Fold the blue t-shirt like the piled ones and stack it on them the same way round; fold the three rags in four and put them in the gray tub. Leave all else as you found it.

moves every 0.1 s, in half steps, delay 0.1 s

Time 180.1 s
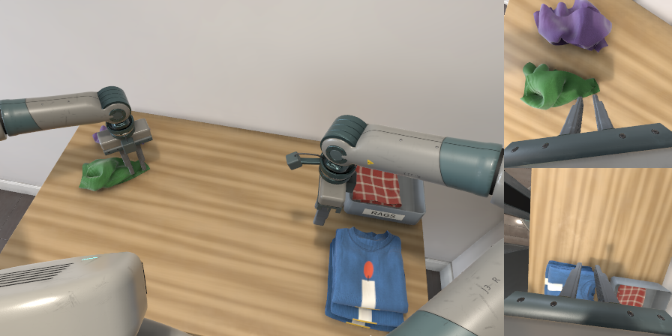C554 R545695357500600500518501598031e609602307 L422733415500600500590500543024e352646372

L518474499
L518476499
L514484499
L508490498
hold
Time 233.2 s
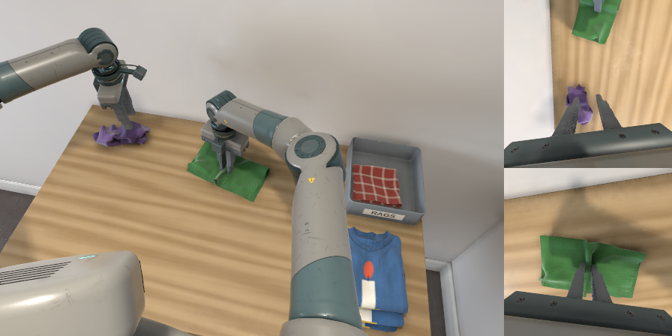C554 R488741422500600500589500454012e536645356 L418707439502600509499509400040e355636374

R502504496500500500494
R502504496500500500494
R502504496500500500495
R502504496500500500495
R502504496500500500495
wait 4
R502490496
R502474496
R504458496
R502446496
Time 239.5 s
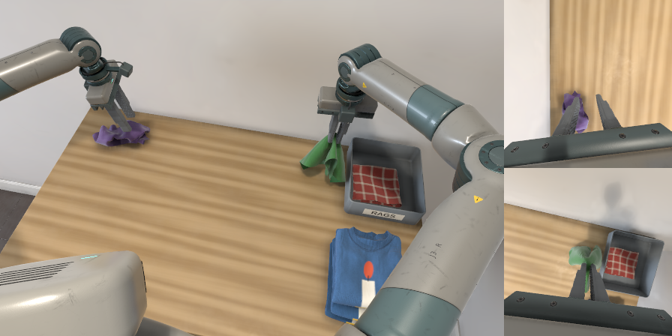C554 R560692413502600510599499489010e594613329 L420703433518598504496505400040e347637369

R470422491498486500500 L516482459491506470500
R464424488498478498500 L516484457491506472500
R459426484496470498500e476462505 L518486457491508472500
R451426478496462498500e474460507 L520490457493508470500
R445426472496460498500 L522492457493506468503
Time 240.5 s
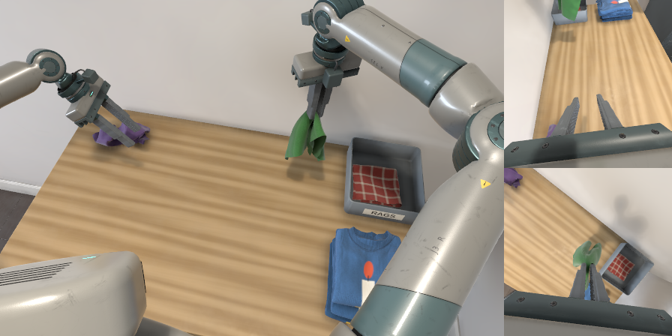C554 R541661405501600506595497532010e587597329 L428699416558581492487500401043e333644357

R424446455496458498500 L532492453495506468503e483520479
R426454457496458498500 L534490455493506468500e485516481
R430462461496458500500 L534490457493506468500e489522483
R434470463496458500500 L538490458493504468500e491524486
R437476467496456500500 L538492460495502468500e493530486
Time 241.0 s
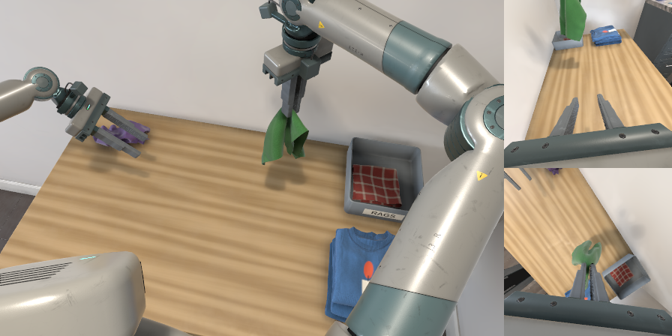C554 R525650396501600504581497559010e581590330 L435697407574566487483500401046e328648352

R439480469498454500500 L538492462493500470500
R439482469498452500500 L538490464493500470503
R439482471498452500500 L540490464493500470500
R441484471496452500500 L540492464493500468500
R441486473496452502500 L542492466495500468500
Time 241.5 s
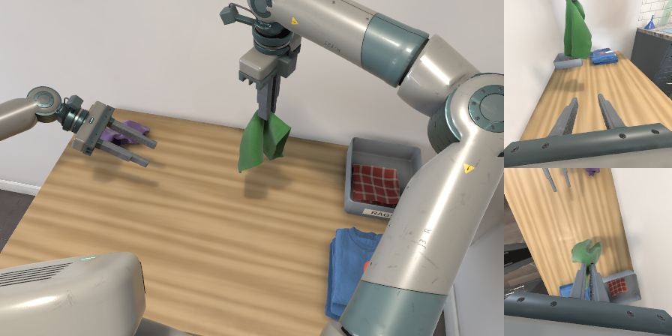C554 R512646390501600502557498582010e575589333 L443696400587547484482500402049e327654348

R443490473496452502500e467498519 L542494466495500470500
R443492475498452502500 L544494466493500470500
R449494476498456500500 L543494470493500472500e514558493
R463496482498468500500 L531496477495500478500
hold
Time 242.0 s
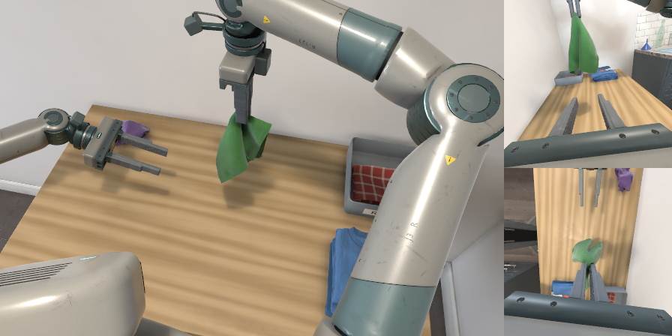C554 R499644385500600500525500597010e569588336 L451695393595526482482500402049e327663346

hold
hold
hold
hold
R500498496502500500500
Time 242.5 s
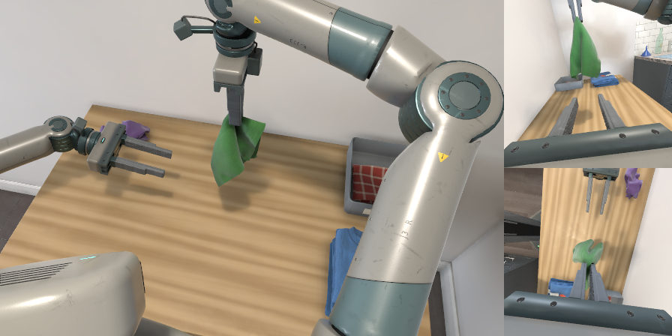C554 R497644384500600499518501598009e567588337 L454695392596520482482500402049e328667345

hold
hold
hold
hold
hold
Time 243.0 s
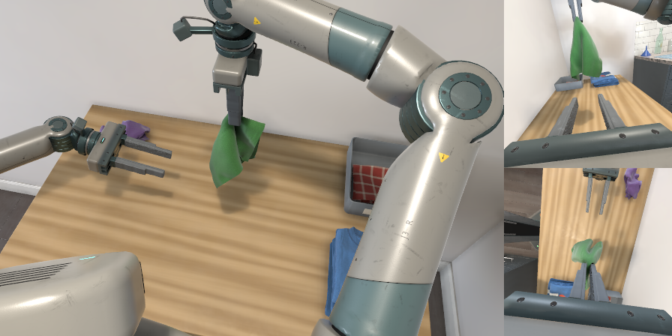C554 R497644384500600500518500598009e567588337 L453695392596520482482500402049e328667345

hold
hold
hold
hold
hold
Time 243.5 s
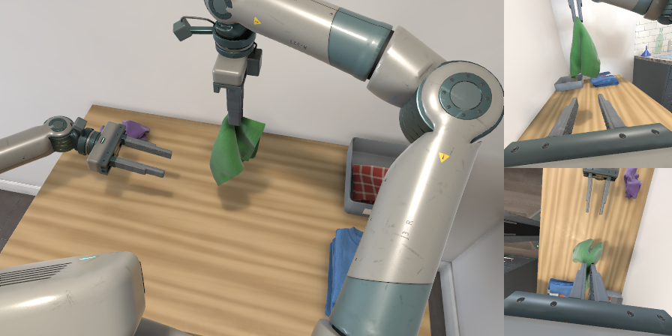C554 R497644384500600500518500598009e567588337 L453695392596520482482500402049e328667345

hold
hold
hold
hold
hold
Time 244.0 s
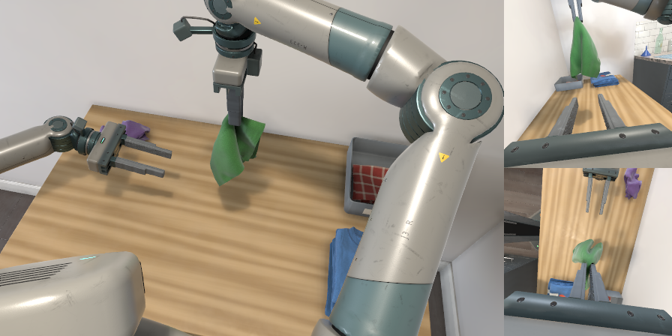C554 R497644384500600500518500598009e567588337 L453695392596520482482500402049e328667345

hold
hold
hold
hold
hold
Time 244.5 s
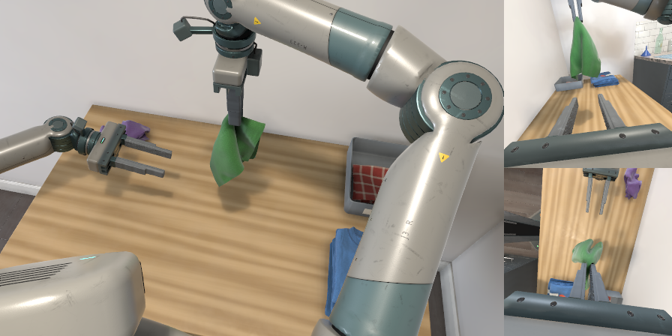C554 R497644384500600500518500598009e567588337 L453695392596520482482500402049e328667345

hold
hold
hold
hold
hold
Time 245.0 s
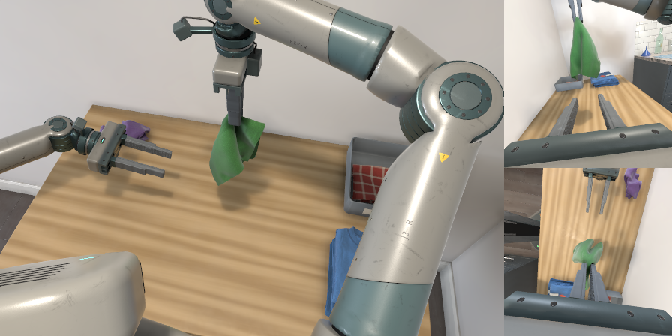C554 R497644384500600500518500598009e567588337 L453695392596520482482500402049e328667345

hold
hold
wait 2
L504498498
L520498501500500498500e516520509
L538500504500500494500e529542513
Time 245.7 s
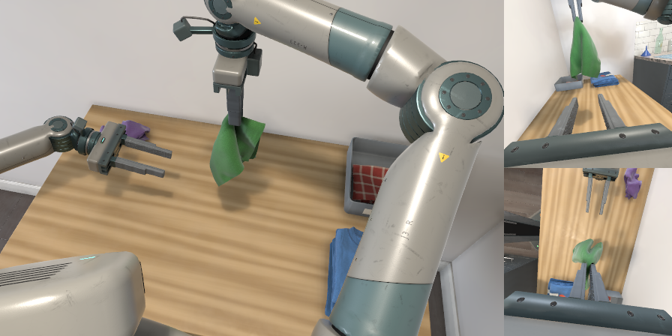C554 R497644384500600500518500598009e567588337 L454695392596520482482500402049e328667345

L552500506498500492500e541558516
L556502511498500492497e547566514
L556500511498500490500e551566514
L556500511498500490500e551564512
L556502511498498490500e551556514
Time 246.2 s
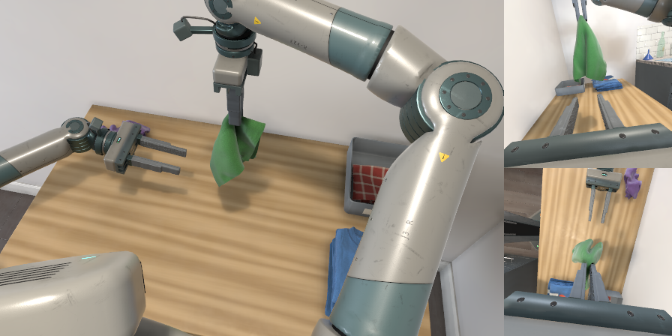C554 R497644384500600500518500598009e567588337 L464695394597515482481500402046e336677348

L556500509498498492500
L556502509498498492500
L554500508498500492500
L540500506
hold
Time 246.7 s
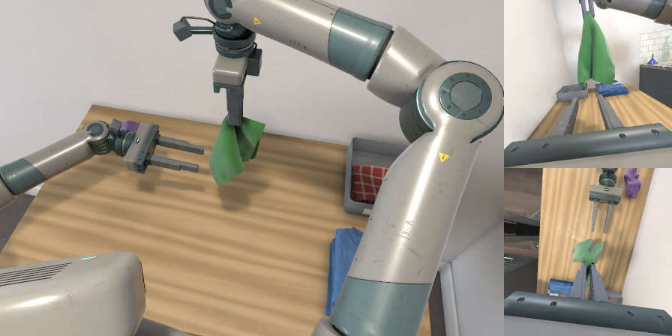C554 R497644384500600500518500598009e567588337 L475696397598508482482500402046e345686351

L508498500500500498500
hold
hold
hold
hold
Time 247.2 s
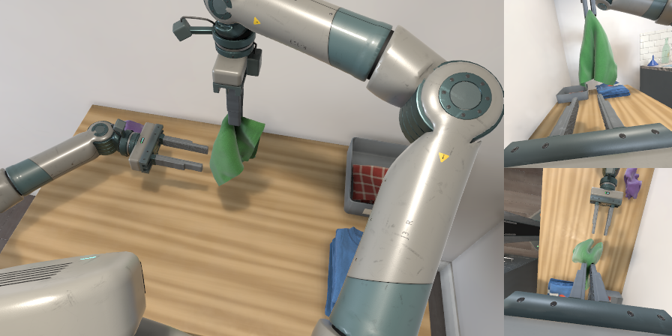C554 R497644384500600500518500598009e567588337 L476696398598507482482500402046e348688352

hold
L500498498
hold
hold
hold
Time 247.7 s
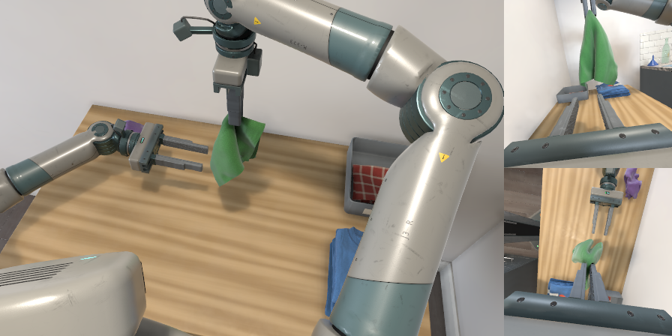C554 R497644384500600500518500598009e567588337 L476696398598507482482500402046e348688352

hold
hold
hold
hold
L518498495500500498496
L534498494498500494494
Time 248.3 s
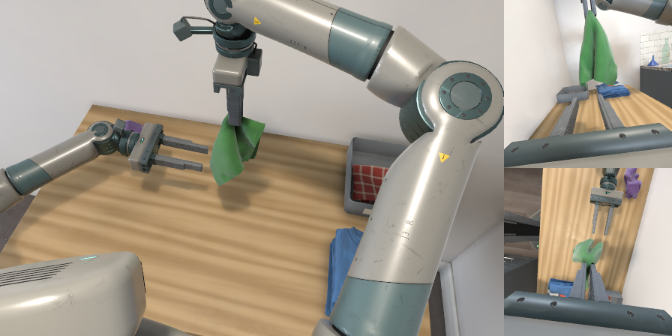C554 R497644384500600500518500598009e567588337 L476696398598507482482500402045e348688352

L548500490498500492500
L553500488498500492500
L553500488
L553498488500498498497
L553498488
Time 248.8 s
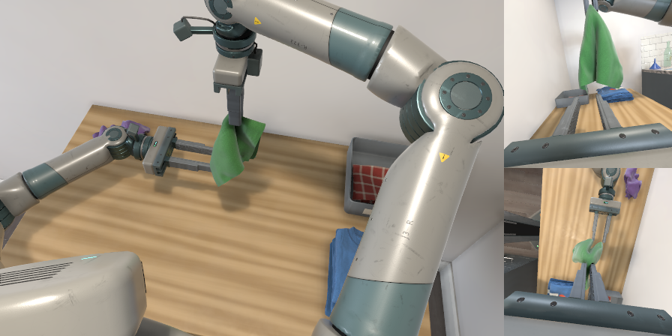C554 R497644384500600500518500598009e567588337 L486696397598502482482500402037e354693353

L553496488
L553498486500500500500
L553496486500500500497
L553496486
L549494486
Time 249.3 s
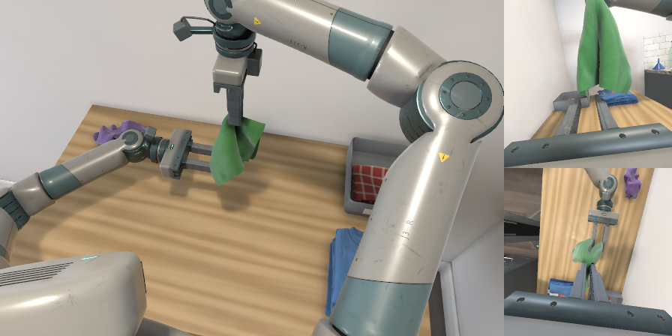C554 R497644384500600500518500598009e567588337 L497696395598502482482500402034e361696356

L535496490
L520496493
hold
L502498496
hold
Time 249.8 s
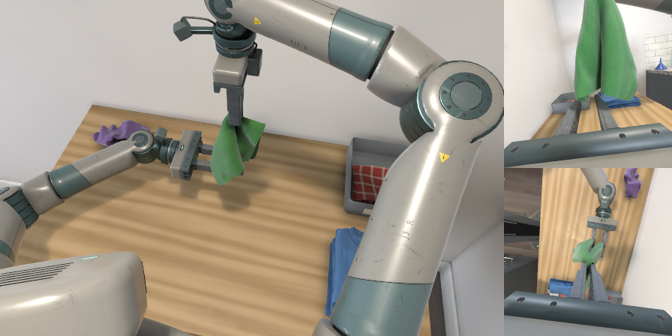C554 R497644384500600500518500598009e567588337 L502696394598502482482500402034e365697358

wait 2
L500498498500500500491
hold
L500498498500500500492
hold
L502498498500500500492
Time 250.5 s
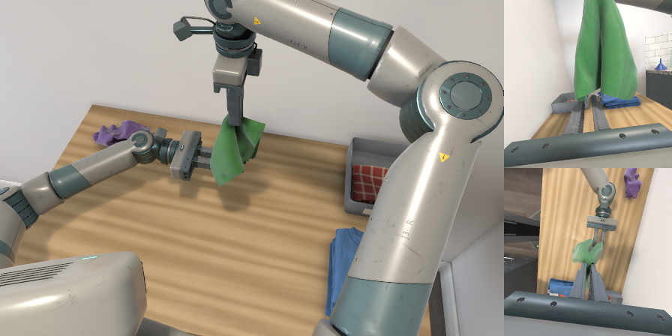C554 R497644384500600500518500598009e567588337 L502696394598502482482500402017e365697357

hold
L502498498500500500492
hold
hold
hold
L480494501502500508500e482474509
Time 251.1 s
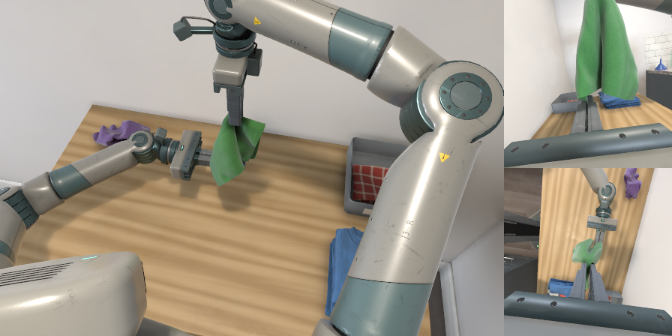C554 R497644384500600500518500598009e567588337 L502696394598502482482500402002e366697357

L460492504503500514500e461452514
R502500498 L444486507505500520500
L438484507505500522500
R502502498 L438478505505502522500
R502502496 L438476505505502522500
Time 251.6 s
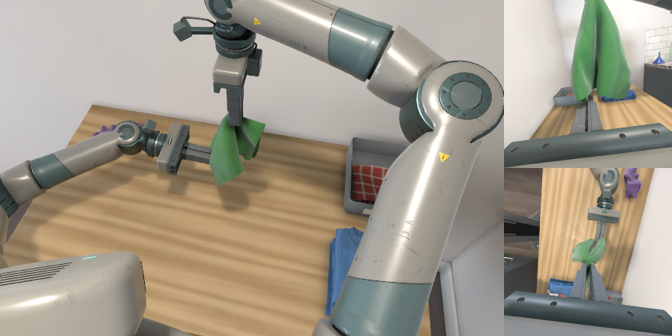C554 R497644384500600500518500598009e567588337 L493694395598513483483500402002e357688359

R502504496 L440472503505502522500
R500506496 L440470503505500524500e454424508
R498508498500500504500 L438468501507500528500e456414510
R494510498502500510500 L436464501507500532500e458406510
R492514500503500514500 L434460499506500536500
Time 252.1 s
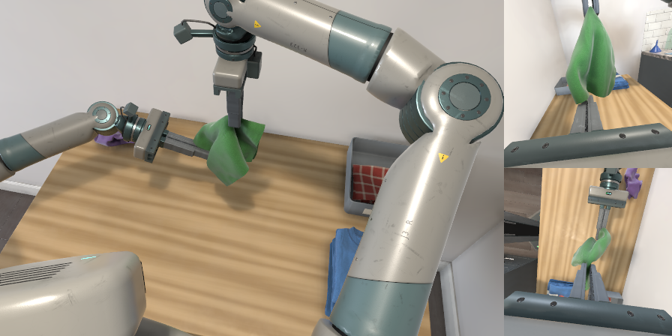C554 R496646384499600500518500598009e567589337 L480689396594530483482500402002e347672360

R488520499503500516500 L434454497508500538500
R486526499503500516500 L434448495508500538500
R480528501503500514500 L434446493508502538500
R478530503503500514500 L436442493508502538500
R478530503503500516500 L440444493508500540500
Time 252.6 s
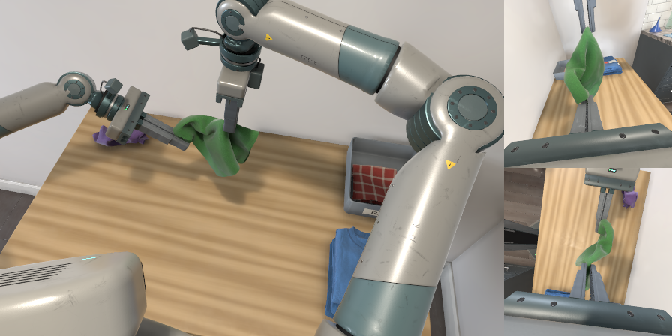C554 R493651385489599502518500598009e572594337 L466679395582555485482500402002e339653361

R476530501505500520500 L444442493508500540500
R476532501505500524500 L450442492508500540500
R474534499505500526500 L452438492508500538500e517428519
R470536501505500526500 L454438490506500538500e521430519
R468536501505500526500 L456438490506500538500e527432521
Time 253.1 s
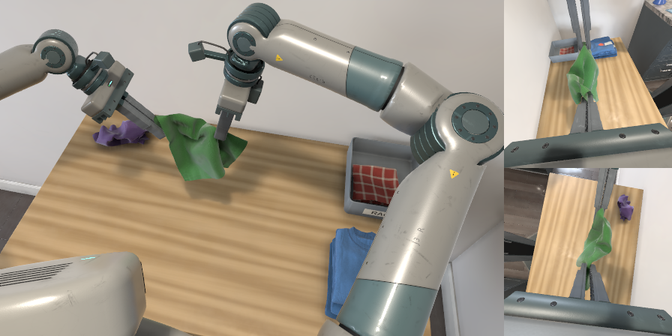C554 R488658386474596505518500598009e577602338 L455667394564576489482500402002e339638363

R464536500507502526500 L458438490508500538500e531434521
R466536498507502528500 L460442490508500538500e535434522
R466536498507500528500 L464448490508500538500
R464534500507500528500 L468452491506500538500
R460532500507500528500 L470456493506500536500
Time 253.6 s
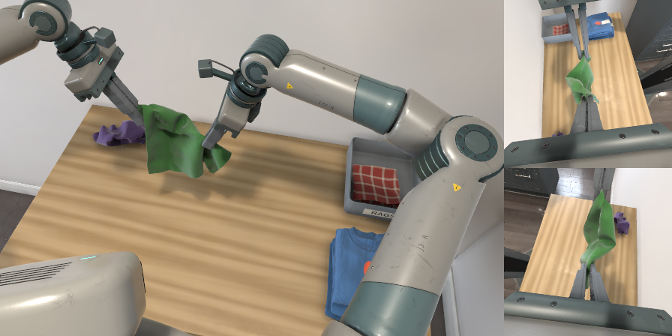C554 R480666386456589508518500598009e583613338 L446655393541591493483500402002e344624366

R460530500507500530500 L472458493506500534500
R466526500505500528510 L472458493507502532500
R478520499505500526500 L476462493507502532500
R490512498505500524504 L478466493506500534500e542440510
R496508496505500522500 L482474495506500534500e546430506
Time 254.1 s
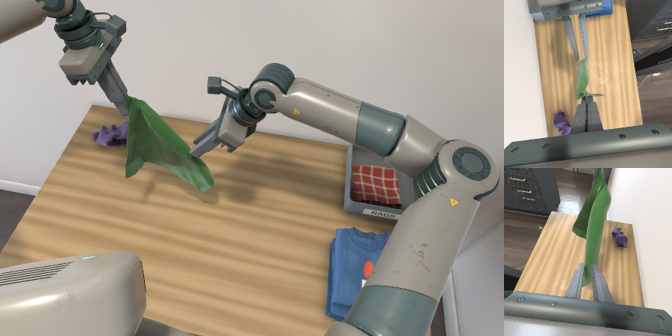C554 R473672386439579511518500598023e587627337 L440647392518598497482500402002e352613370

R500506494505500520512 L484478495507500532500e540428500
R502506494505500520500 L490486496505500522500e530450499
R502506494505500520500
R504508494505500522500 L498498498502500504500
R504508494505500524503
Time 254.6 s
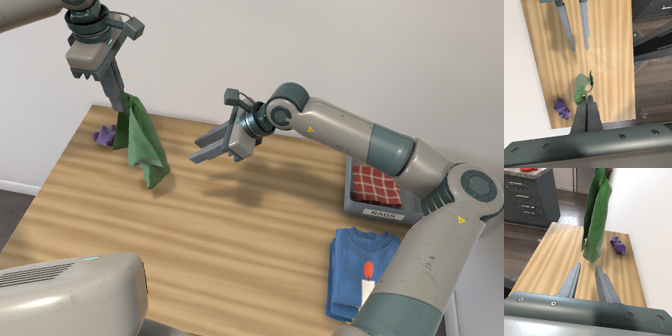C554 R473673386428568513518500598035e593637333 L437644391500600500482500402002e359601370

R508512492505500524500 L500498498
R511512488505500524500
R515514487505500526500
R517516487505500526503
R523518487505500526500
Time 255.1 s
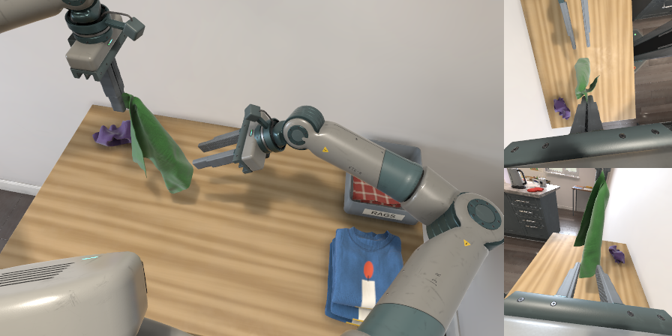C554 R475676384417554515518500598041e599649326 L437644391500600500482500402002e359601370

R525520485505500526500
R529522483505500526500
R531524481505500526500
R533524479507500524500
R537526478507500524504
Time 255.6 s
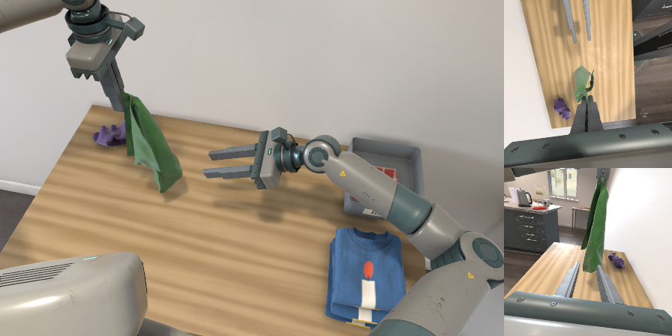C554 R481681382409537517518500598041e604665315 L437644391500600500482500402002e359601370

R539528478507500524500
R539528478505500524500
R527520483503500518500e502550454
R514510491e499526478
hold
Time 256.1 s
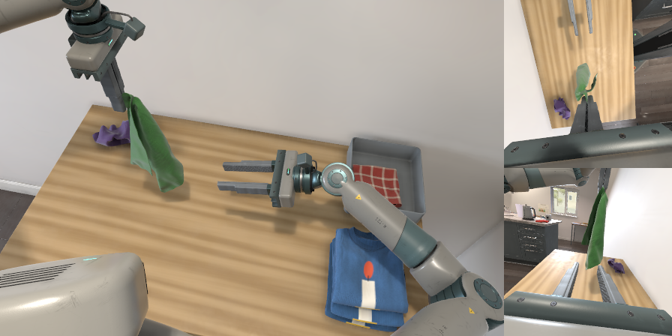C554 R488687378404522518518500598045e607680301 L438644391500600500482500402002e359601370

hold
hold
hold
hold
hold
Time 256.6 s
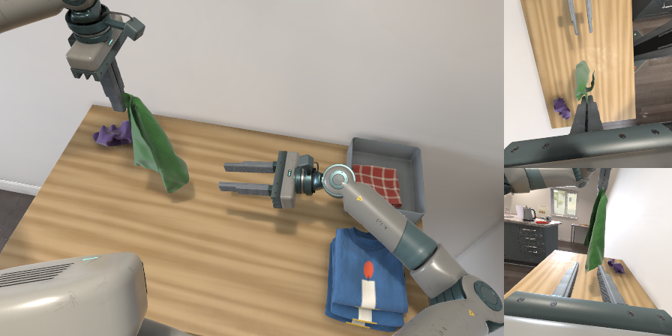C554 R489687378404521518518500598045e607681300 L437644391500600500482500402002e359601370

R496498498
L498500496
hold
hold
hold
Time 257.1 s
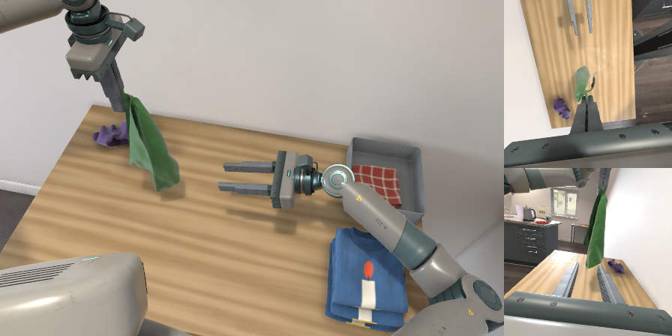C554 R488687378404521518518500598045e607681301 L437644391500600500482500402002e359601370

L500498498
hold
hold
hold
hold
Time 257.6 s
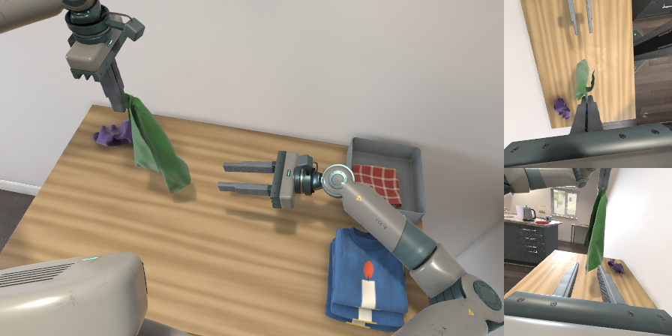C554 R488687378404521518518500598045e607681301 L437644391500600500482500402002e359601370

hold
hold
hold
hold
hold
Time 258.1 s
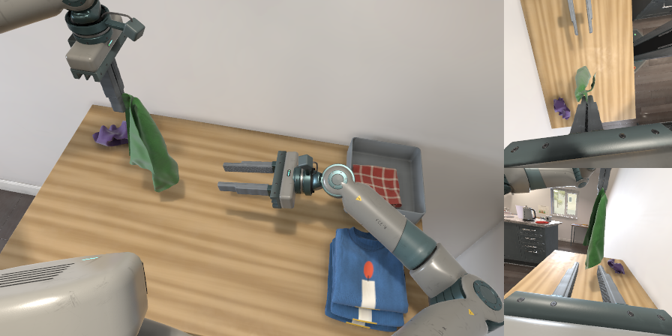C554 R488687378404521518518500598045e607681301 L437644391500600500482500402002e359601370

hold
hold
hold
hold
hold
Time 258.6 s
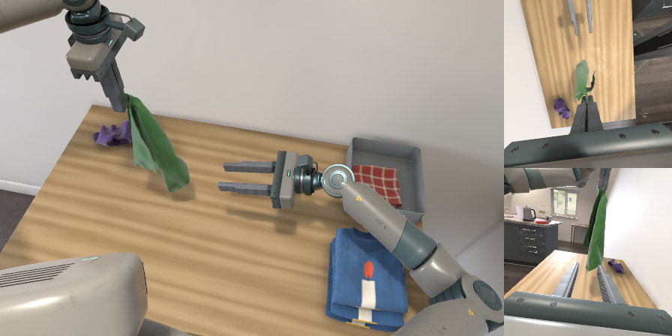C554 R488687378404521518518500598045e607681301 L437644391500600500482500402002e359601370

hold
hold
hold
hold
hold
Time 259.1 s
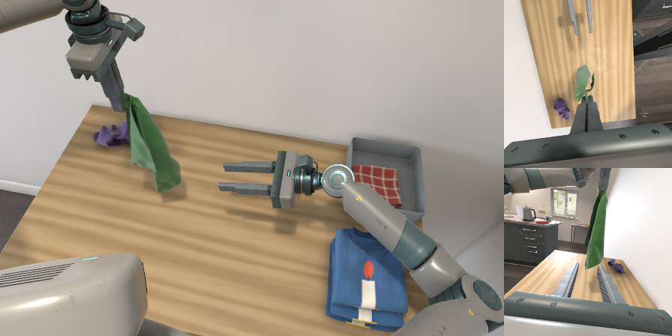C554 R488687378404521518518500598045e607681301 L437644391500600500482500402002e359601370

hold
hold
hold
hold
hold
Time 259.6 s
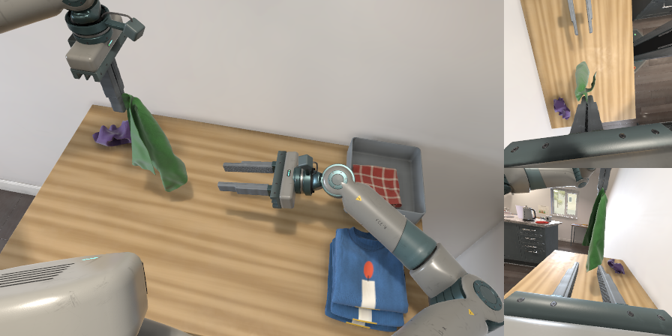C554 R488687378404521518518500598045e607681301 L437644391500600500482500402002e359601370

hold
hold
hold
hold
hold
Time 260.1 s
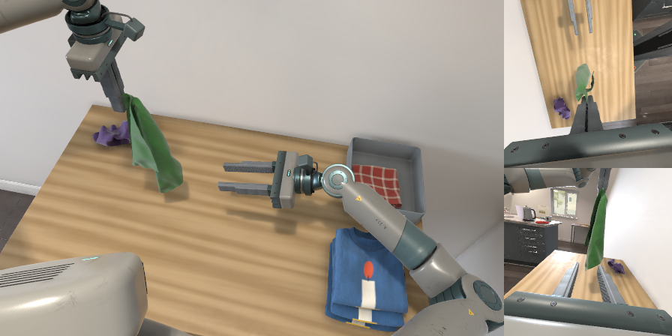C554 R488687378404521518518500598045e607681301 L437644391500600500482500402002e359601370

hold
hold
hold
hold
hold
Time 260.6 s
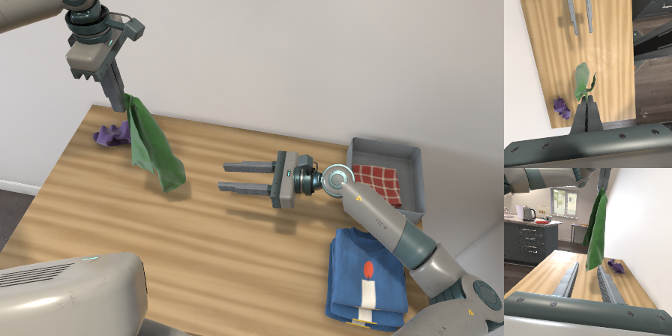C554 R488687378404521518518500598045e607681301 L437644391500600500482500402002e359601370

hold
hold
hold
hold
hold
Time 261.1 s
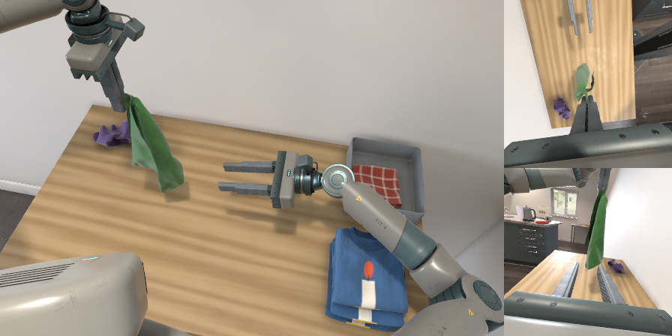C554 R488687378404521518518500598045e607681301 L437644391500600500482500402002e359601370

hold
hold
hold
hold
hold
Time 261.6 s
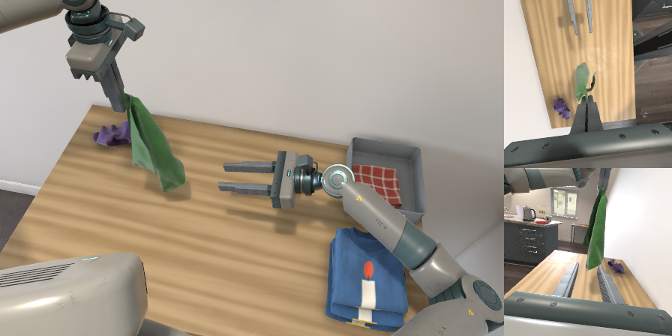C554 R488687378404521518518500598045e607681301 L437644391500600500482500402002e359601370

hold
hold
hold
hold
hold
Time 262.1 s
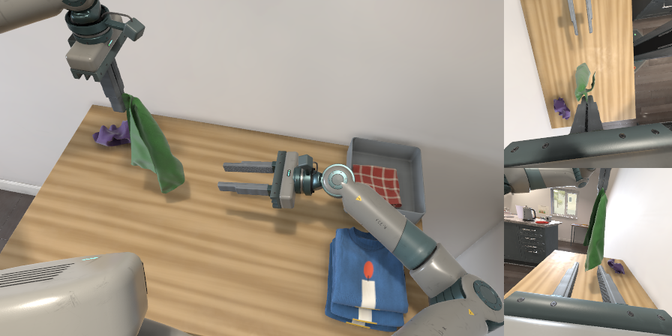C554 R488687378404521518518500598045e607681301 L437644391500600500482500402002e359601370

hold
hold
hold
hold
hold
